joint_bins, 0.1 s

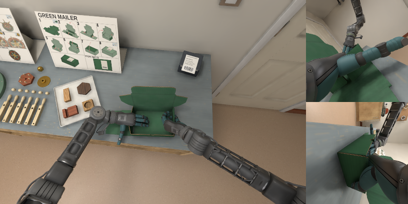R joints 4 44 -55 111 -5 -25 -31, 429 -96 858, 80 -8 -60, 2 99 -11, 11, tips 16 30 125, 18 49 120, 4 63 124, -12 63 122. L joints 6 22 -25 76 93 -68 -102, 401 83 805, 2 -48 -88, 6 88 -48, 89, tips 122 -2 32, 23 -105 124, 5 -107 126, -13 -101 122. Torso joints 639. Base. Head 0 69. Camera 216 0 1617, 36 0 -93, 0 -100 0

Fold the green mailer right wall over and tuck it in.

123 126 131 127 120 128 128 0 128 128 128 128 128 128 128 128 128 128 128 128 127 129 128 130 128 128 129 198 128 128 128 128 128 128 128 128 128 128 128 128 128 128 128 128 128 128
